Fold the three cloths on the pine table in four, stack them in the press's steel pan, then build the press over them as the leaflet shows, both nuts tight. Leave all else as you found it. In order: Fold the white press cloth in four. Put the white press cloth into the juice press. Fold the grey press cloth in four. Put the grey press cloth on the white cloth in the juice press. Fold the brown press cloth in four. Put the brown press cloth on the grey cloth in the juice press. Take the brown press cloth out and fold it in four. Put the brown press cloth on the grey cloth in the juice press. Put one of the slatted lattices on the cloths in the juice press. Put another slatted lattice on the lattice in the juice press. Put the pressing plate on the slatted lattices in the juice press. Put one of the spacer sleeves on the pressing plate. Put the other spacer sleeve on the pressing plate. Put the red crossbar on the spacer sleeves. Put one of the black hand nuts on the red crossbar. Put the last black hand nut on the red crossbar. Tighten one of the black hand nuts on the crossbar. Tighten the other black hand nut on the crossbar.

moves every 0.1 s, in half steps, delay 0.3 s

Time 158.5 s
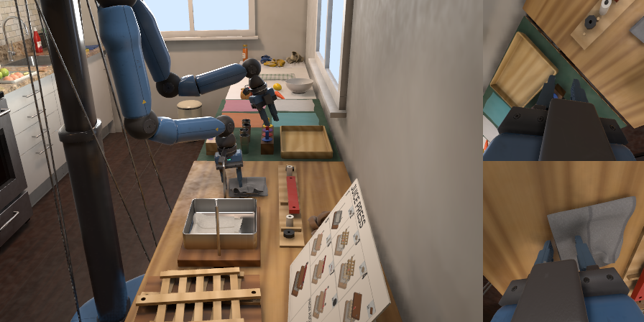C523 R487676601510599500599490502045e424596549 L526636663534594499417529452034e427593654

R510502499500500500490
R507502499500500500490
R507502499500500500492
R510502499500500500492
R510502499500500500492
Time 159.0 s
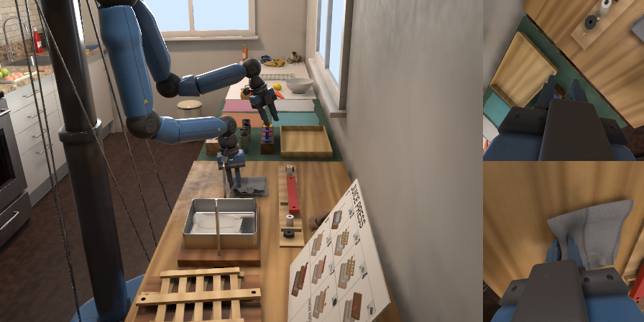C523 R489676601511599500599489502015e425596550 L526637663534594499417529452034e427593654

R506502500
R503502500500500500494
R500502500500500500494
R499502499500500500494
hold
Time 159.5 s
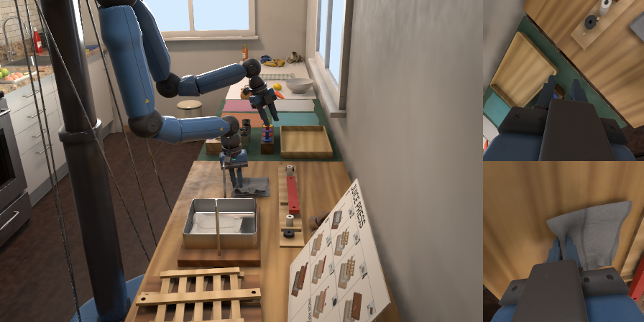C523 R491676601511599500599489503012e427596551 L526636663534594499417529452034e427593654

hold
R501496499
R503490500
R504482499
R506474500
R506472500
R506472500
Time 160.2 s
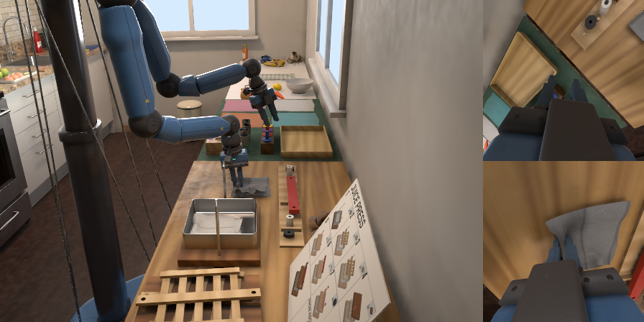C523 R492675601511599500599489502012e426596551 L526637663534594499417529452034e427593654

R507472499
R507474499
R506480500
R503486500
hold
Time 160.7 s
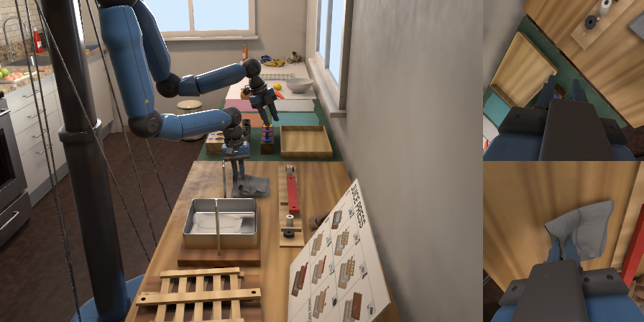C523 R493667601511599500599489503012e426596550 L526636663534594499417529452034e427593654

hold
hold
hold
R496512501
R492524500
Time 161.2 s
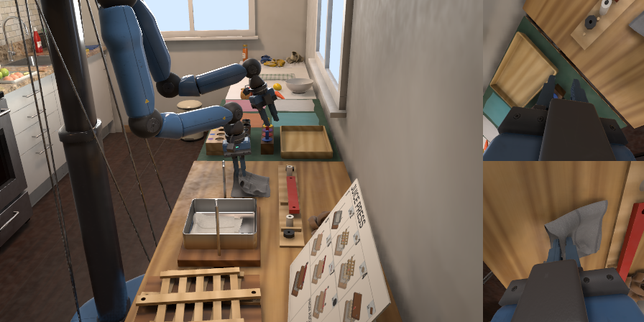C523 R494664601511599500599489502012e427596551 L526636663534594499417529452034e427593654

R489528500
R489528500
R489528500
R489526500500500500510
R490514501500500500504
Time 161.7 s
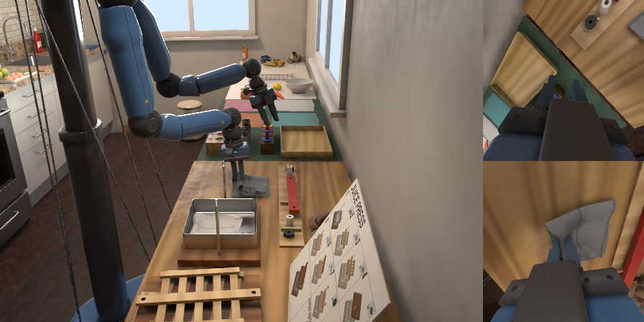C523 R492669601511599500599489503012e426596550 L526636663534594499417529452034e427593654

R493504501500500500512
R492500500501500501500
R486500500500500503500
R480502500500500506500
R476502501501500507500
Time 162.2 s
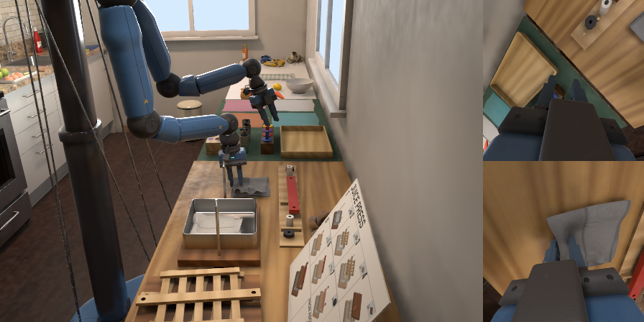C523 R490674601510599500599490502022e425596550 L526636663534594499417529452034e427593654

R474500502501500507500
R476500501498500507500
R486500500
hold
R500500500
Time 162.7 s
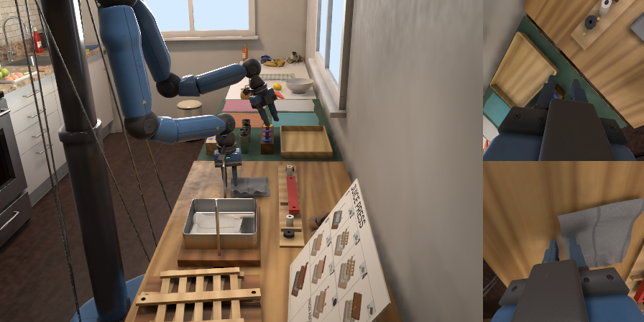C523 R483674601504600500600496502024e424596549 L526636663534594499417529452034e427593654

hold
R500496500500502500503
R501480501500508500500
R503462503500514500507
R504456504500520500500
R507458507500526500504
R511468509500530500500
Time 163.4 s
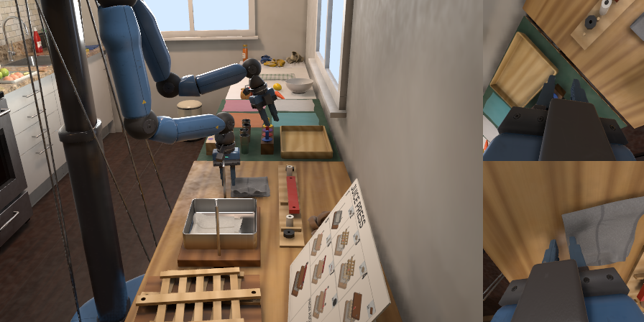C523 R483671602504600500600496498031e423596548 L526636663534594499417529452034e427593654

R515478507500534500504
R518484507500536500500
R518484507500536500503
R521488507499536499500
R521490507499534499504
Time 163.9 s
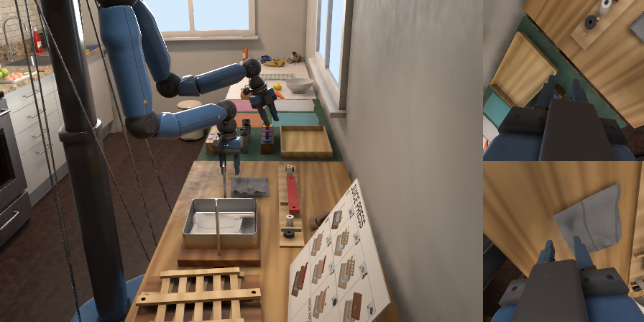C523 R485663603504600499596496474039e425596550 L526636663534594499417529452034e427593654

R521492507500534500500
R520494506500536500504
R520496509499536499500
R518498507499534499500
R518498507499534499500
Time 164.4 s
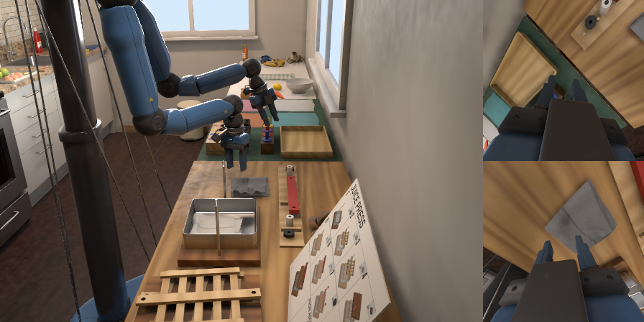C523 R492659606504600497580495440050e431595555 L526636663534594499417529452034e427593654

R515500507500536500504
R517500509500536500500
R517500509500536500500
R514500509499534499500
R514500509499534499503
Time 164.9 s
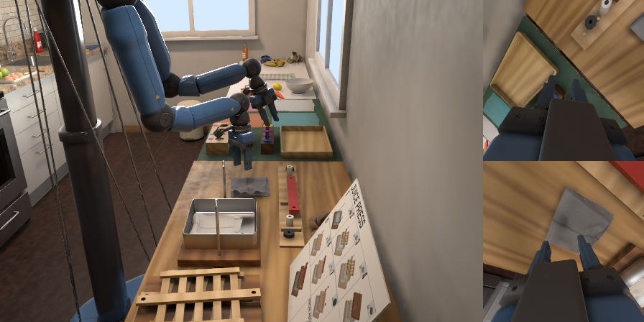C523 R496659608503600495558494419054e434594558 L526636663534594499417529452034e427593654

R514502509500536500500
R514502509500534500500
R513502507500530500500
R511502509500528500500
R508502506499522499500
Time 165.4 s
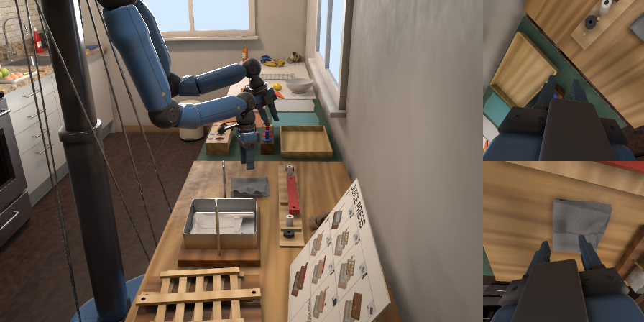C523 R501659610501600494526493404057e439592562 L526636663534594499417529452034e427593654

R506500503499514499503
R501500501500508500500
hold
R500500500
hold
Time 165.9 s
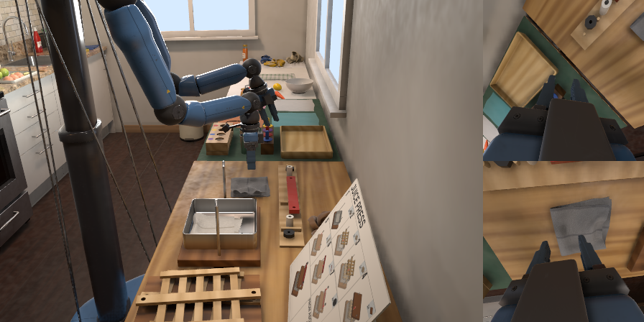C523 R503660612500600493503493400057e443591565 L526637663534594499417529452034e427593654

hold
hold
R497512497
R494526497
R493536496
R494540494
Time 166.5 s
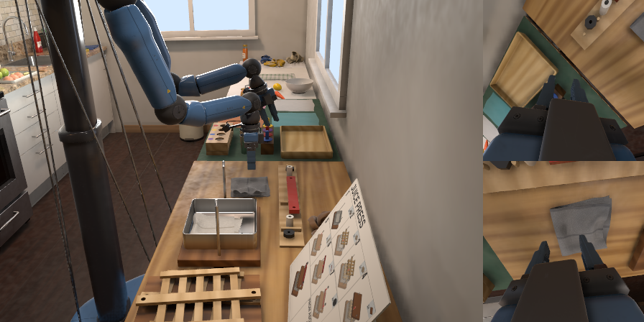C523 R504660612500600493502493400060e443591565 L526636663534594499417529452034e427593654

R494538494
R497534497499498499500
R499528499
R500522500500500500500
R500516500
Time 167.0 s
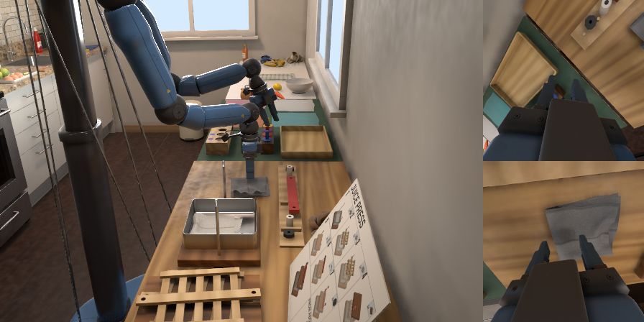C523 R502671610500600492502492400060e444590565 L526636663534594499417529452034e427593654

R500510500
R500506500
R500504500
hold
hold
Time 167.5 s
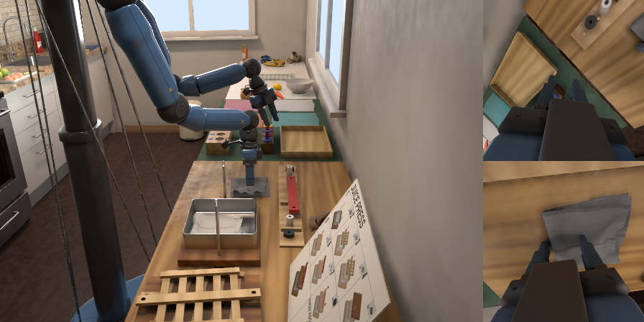C523 R502676610500600492503492400060e445590566 L526636663534594499417529452034e427593654

R500504497500500500491
R499504493500500500483
R500504489
R500504486497500500474
R500502486
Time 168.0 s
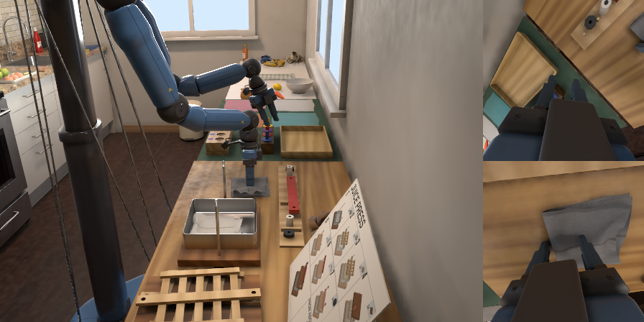C523 R502676610500600493503493400060e445590566 L526636663534594499417529452034e427593654

R500502489499500499490
R499502490
R499502490499500501490
R499502490
R497504489500500500491
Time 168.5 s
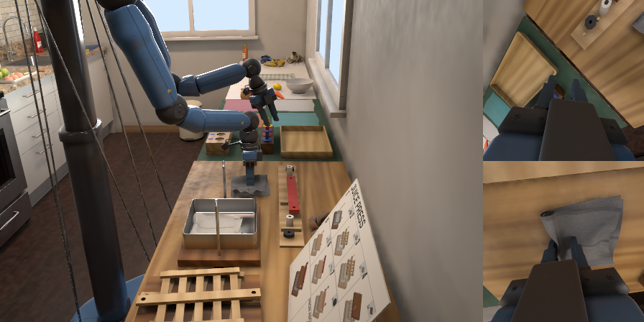C523 R502676608501600492503492400026e444590565 L526636663534594499417529452034e427593654

R497504486500500500491
R497506483500500500495
hold
hold
hold
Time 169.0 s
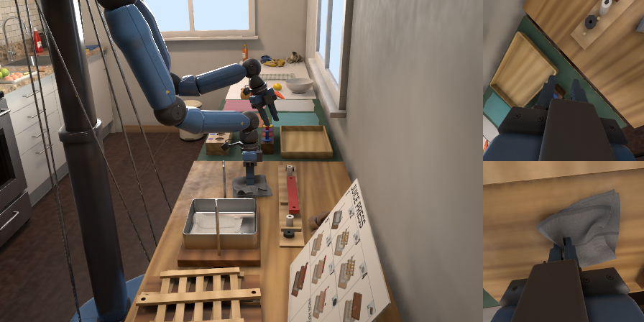C523 R502676606501600492503492400009e443591563 L526636663534594499417529452034e427593654

hold
R497496494
R497486491
R500476489
R502466490
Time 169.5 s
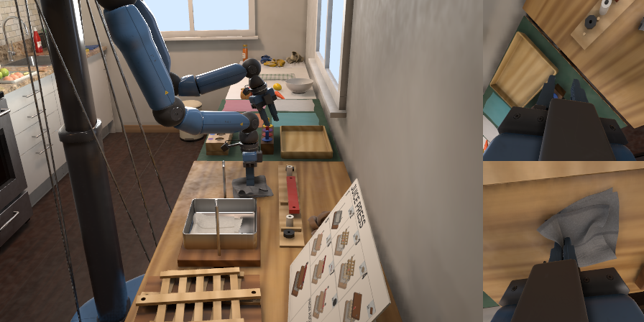C523 R502676605501600492503492400006e442591563 L526636663534594499417529452034e427593654

R500462489501500501500
R499462487
R500462486500498500500
R502460484503496500500
R500462483503494500500
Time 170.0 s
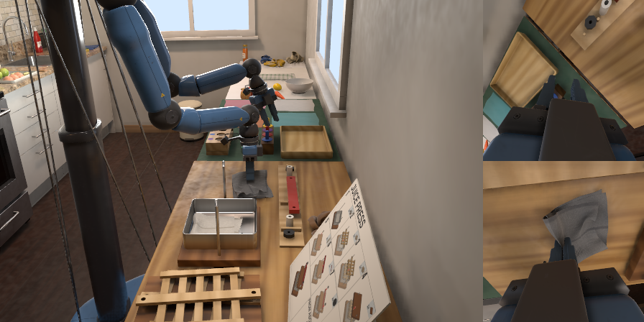C523 R502668602500600493503493400006e439593560 L526636663534594499417529452034e427593654

R500464483501492501500
R500466483501492501500
R502472484503494500500
R500478489503496500500
R500484492500496500500
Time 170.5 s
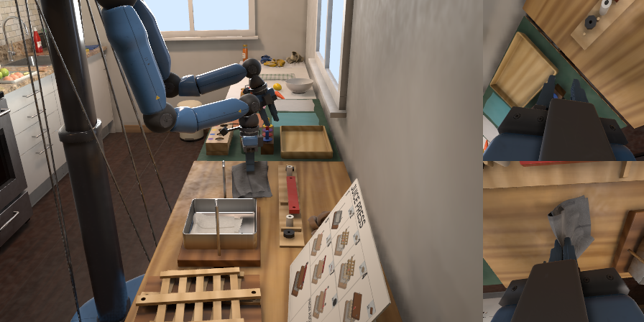C523 R502656597500600495509495400006e436594555 L526636663534594499417529452034e427593654

R500492494
hold
hold
hold
hold
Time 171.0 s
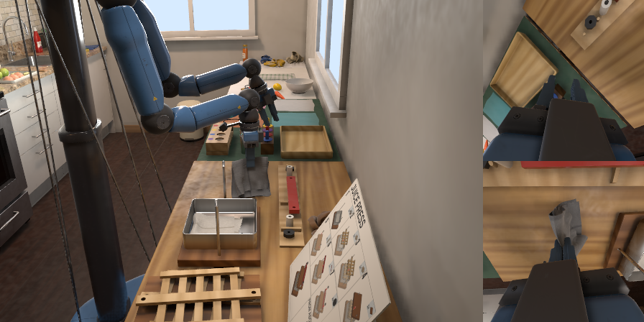C523 R503653595500600496511496401006e435594554 L526636663534594499417529452034e427593654

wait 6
R503488494501492499500
R507474487500486497500
R509464480500480494500
R510458476500474494500
R513454473500470494500
R515452472500468492500
R512456469500468492500
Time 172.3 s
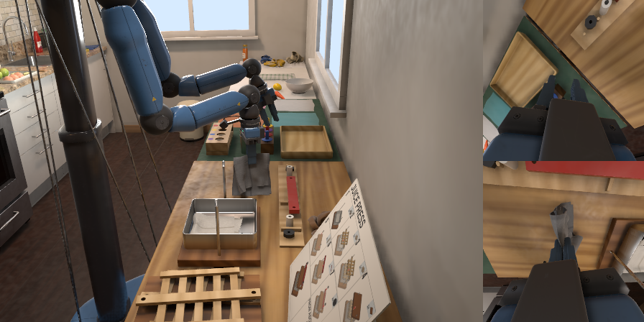C523 R504647592504600497524496403006e433595553 L526637663534594499417529452034e427593654

R512462466499468493500
R512466466496468493500
R511468465496466493500
R511470465494466494500
R511472465493468496500
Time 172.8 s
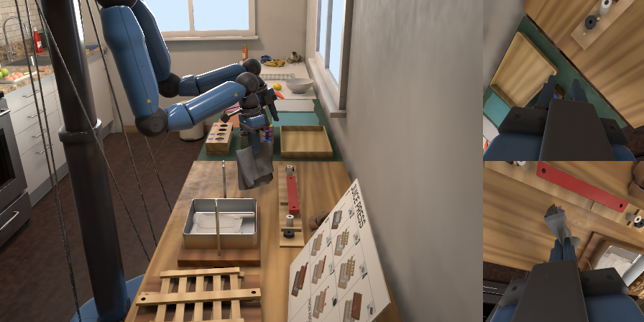C523 R508635583512599499552493415006e431595550 L526636663534594499417529452034e427593654

R511474462493468496500
R511476459493468493500
R508476459493468493500
R508478459494468494500
R506482455494468494500
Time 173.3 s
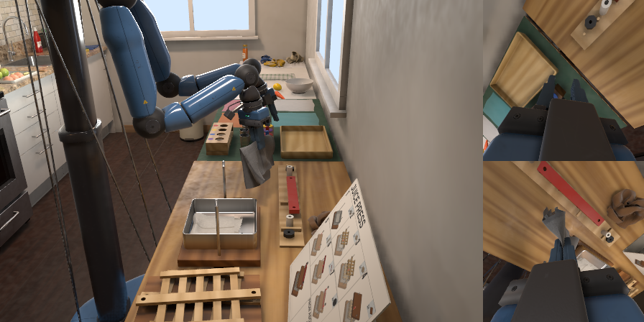C523 R511627574517599499573487433006e430595549 L526636663534594499417529452034e427593654

R505486453492468494500
R502490451492470494500
R498492446493474496500
R493494438494478497500
R487496429494478497500
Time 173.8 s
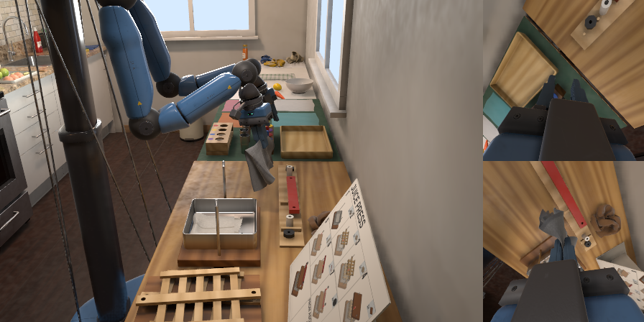C523 R513622562523597499589479460006e427596546 L526636663534594499417529452034e427593654

R484496426493480498500
R483496425493480498500
R480496428494480497500
R480498430493480498500
R477502436494486500500
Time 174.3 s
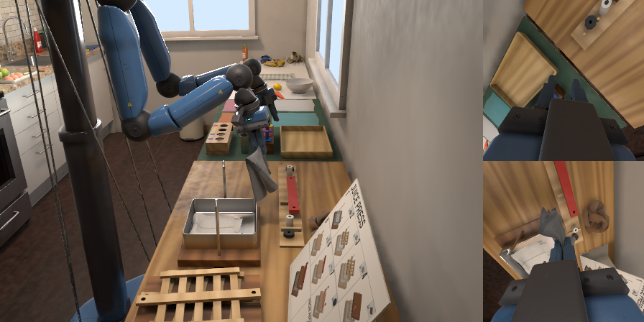C523 R511621544526597500595474482006e422596545 L526636663534594499417529452034e427593654

R473506440497494503500
R470514449499498504500
R474520459499500504500
R482526476499500504500
R492528491499500504500
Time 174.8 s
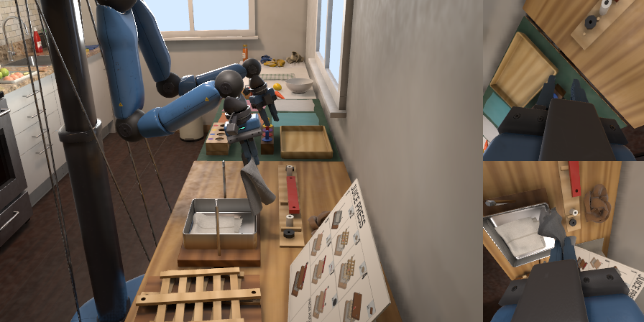C523 R505621525527596500596473497006e419596545 L526636663534594499417529452034e427593654

R496530499499500504500 L500500500
R499530501500500503500
R500528500500500503500
R499520499500500503500
R500510500
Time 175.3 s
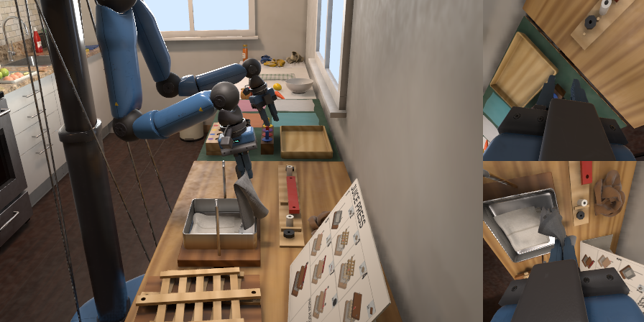C523 R500629519522597499597478498006e416596546 L526636663534594499417529452034e427593654

hold
hold
hold
hold
hold
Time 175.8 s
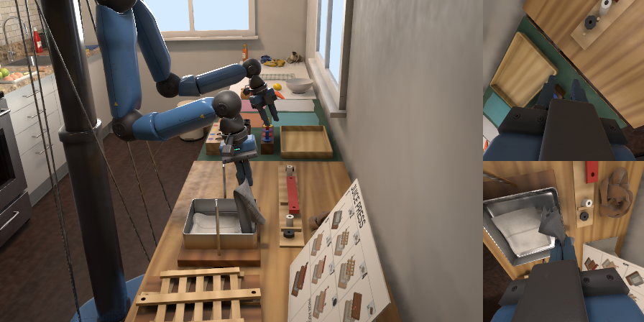C523 R500633519521598500598479498006e416596546 L526637663534594499417529452034e427593654

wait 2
R497508500500500503500
R496518501
R494520500500500506500
R489518500500500508500
R476516501501500510500
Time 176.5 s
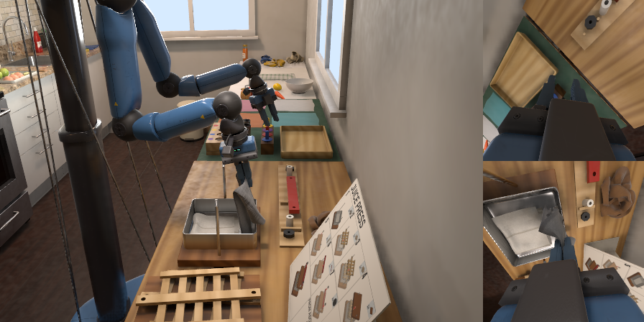C523 R500634519520598500598480497006e416596546 L526637663534594499417529452034e427593654

R465512501501500513500
R460512499498500513500
R462512501497500511500
R462514504497500511500
R465514504497500511500
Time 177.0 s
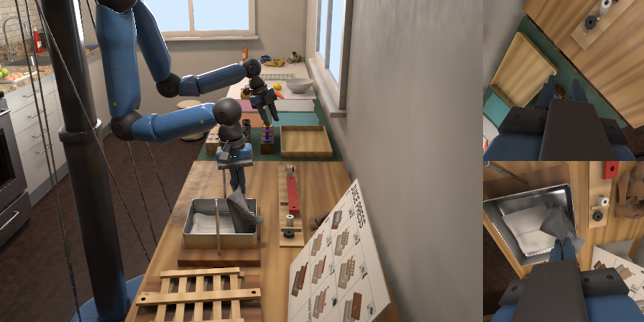C523 R494639519511599500599489497006e415596546 L526637663534594499417529452034e427593654

R466518502497500511500
R469520502497500511500
R469520502498500513500
R469522502498500513500
R472526502498500513500
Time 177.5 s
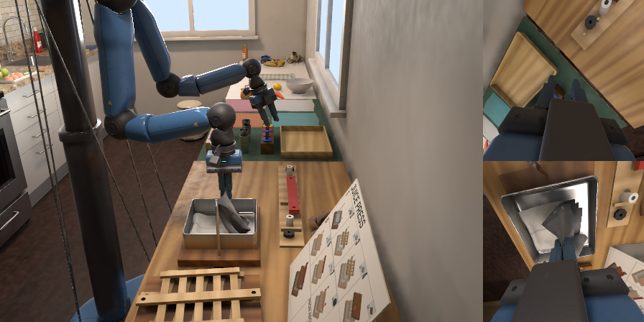C523 R484643520500600497600500498006e410596548 L526637663534594499417529452034e427593654

R474526502500500511500
R476526501500500508500
R477526500500500508500
R479528501503500509500
R480530502503500509500
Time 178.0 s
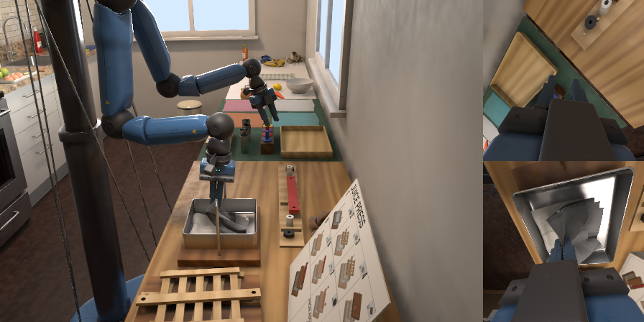C523 R476651520489599496599511497006e407595549 L526637663534594499417529452034e427593654

R482532501501500507500
R484530501503502506500
R487528501506502506500
R492524500506500506500
R494520500
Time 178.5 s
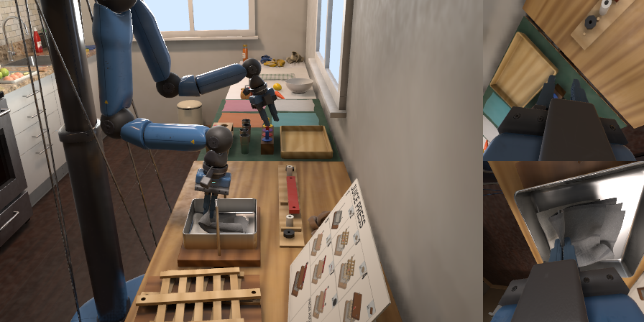C523 R471659520482598497598518497006e407595549 L526637663534594499417529452034e427593654

R497514500500500503500
R497506500
hold
hold
hold
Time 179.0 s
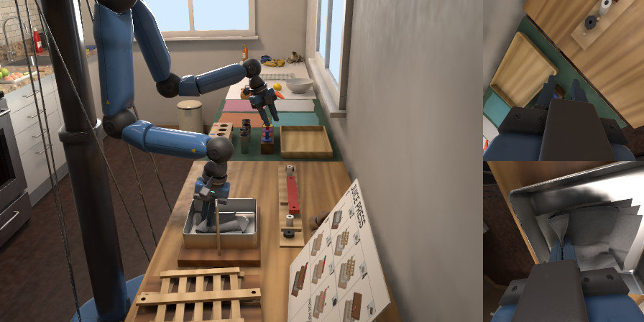C523 R469664521478598500597522497006e408595549 L526637663534594499417529452034e427593654

R500500500
R500502500
R500504500
R497506500501500501503
hold
R494502500500500500513
R494502500
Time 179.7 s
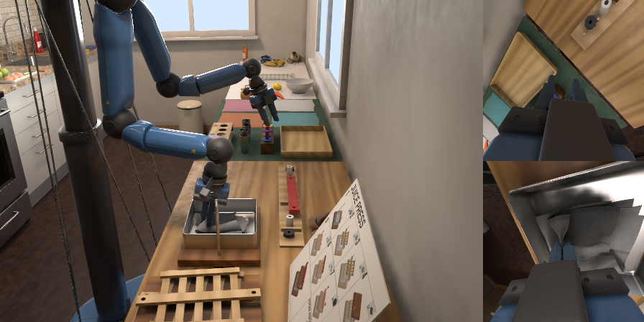C523 R469665521478597500597522498006e408595549 L526637663534594499417529452034e427593654

R492502500500500500515
R490500498
R489500500500500503497
R487502501
R486502500500500503496
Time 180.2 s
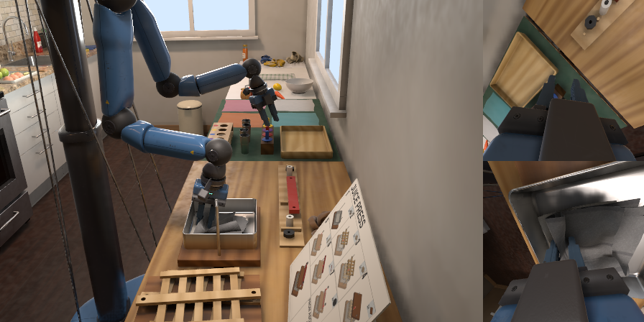C523 R467666521477597501597523498021e407595549 L526637663534594499417529452034e427593654

R484500498500500503500
R489500500500500503500
hold
hold
hold
